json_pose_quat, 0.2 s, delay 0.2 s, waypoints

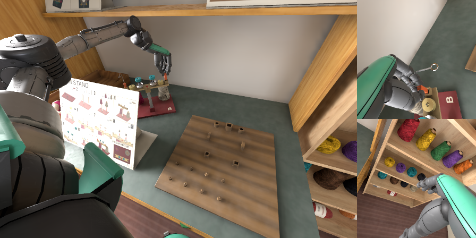R 352 -371 435, 0 0 -100, 100 0 0, 96, tips 15 -12 123, 21 106 124, 4 106 125, -13 107 122, -28 104 102. L 571 504 220, -4 -5 -100, -94 35 2, 3, tips 15 -36 124, 21 -56 126, 4 -51 124, -13 -48 122, -28 -51 110. Base. Head 37 38. Camera 111 52 510, 56 48 -68, 60 -79 -6
{"right": {"position": [0.352, -0.371, 0.435], "rotation": [0.002, -0.708, -0.706, -0.001], "gripper": 0.096, "thumb": [0.015, -0.012, 0.123], "index": [0.021, 0.106, 0.124], "middle": [0.004, 0.106, 0.125], "ring": [-0.013, 0.107, 0.122], "little": [-0.028, 0.104, 0.102]}, "left": {"position": [0.571, 0.504, 0.220], "rotation": [0.029, 0.570, -0.821, 0.011], "gripper": 0.003, "thumb": [0.015, -0.036, 0.124], "index": [0.021, -0.056, 0.126], "middle": [0.004, -0.051, 0.124], "ring": [-0.013, -0.048, 0.122], "little": [-0.028, -0.051, 0.110]}, "base": [0.000, 0.000, 0.000], "head": [0.653, 0.668]}

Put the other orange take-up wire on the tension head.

{"right": {"position": [0.352, -0.370, 0.435], "rotation": [0.000, -0.707, -0.707, 0.000]}, "left": {"position": [0.571, 0.504, 0.214], "rotation": [0.027, 0.568, -0.822, 0.011], "gripper": 0.000, "thumb": [0.016, -0.043, 0.122], "index": [0.021, -0.051, 0.124]}}
